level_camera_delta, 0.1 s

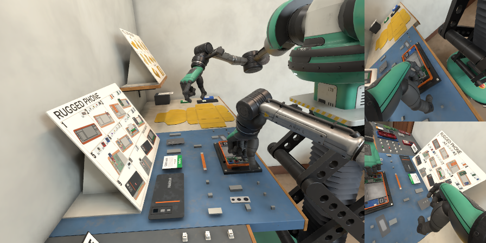R 43 180 775, 11 99 -11, -74 0 -67, 36, tips 15 12 112, 15 82 113, 7 44 74, -10 40 66, -22 39 59. L 170 326 508, 0 99 -14, -2 -14 -99, 36, tips 15 -12 112, 15 -81 112, 6 -44 74, -10 -40 66, -21 -39 59. Base. Camera 349, -3 32 95, 100 8 0

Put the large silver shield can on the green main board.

R500500500500500500501t500501500m500500500r500500500l500500500 L496487494500493499487t501489495i501509496m499500499r500500500l500500500 B500500500
